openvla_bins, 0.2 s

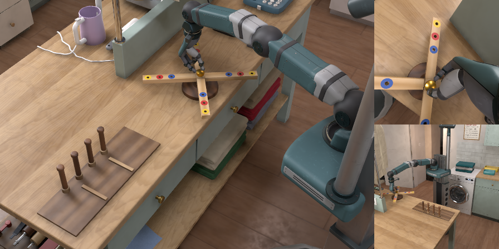R 40 -213 1994, 51 78 35, -69 13 71, 15, tips 15 26 125, 15 68 125, 7 43 74. Camera 1358, 1 -71 -71

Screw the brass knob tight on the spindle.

127 131 125 129 69 69 41 128 128 128 128 128 128 128 128 128
